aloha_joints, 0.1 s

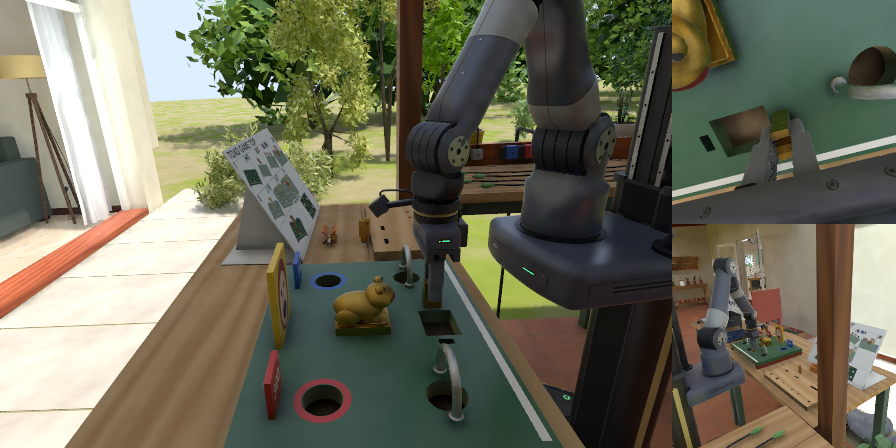R joints -25 33 109 0 38 33, 382 150 74, -1 0 -100, -15 -99 0, 16. Torso joints 507. Base. Camera 599 677 393, -12 -93 -34, -99 14 -5
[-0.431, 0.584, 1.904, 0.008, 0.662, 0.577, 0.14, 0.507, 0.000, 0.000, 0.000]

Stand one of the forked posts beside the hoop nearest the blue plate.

[-0.432, 0.586, 1.905, 0.008, 0.658, 0.579, 0.25, 0.507, 0.000, 0.000, 0.000]
